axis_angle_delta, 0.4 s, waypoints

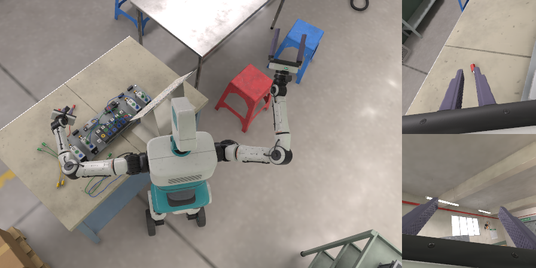R 382 -535 862, 74 -25 62, -13 -96 -23, 128. L 579 592 109, 76 -9 -64, -35 -89 -29, 22. Base. Camera -562 187 1995, 41 -18 -90, -19 -98 10

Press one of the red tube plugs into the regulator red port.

right position: 0.0 0.0 0.0; rotation: 0.47 0.70 -0.54 0.1
left position: 0.8 -0.1 -3.1; rotation: -0.72 -0.02 0.70 23.6
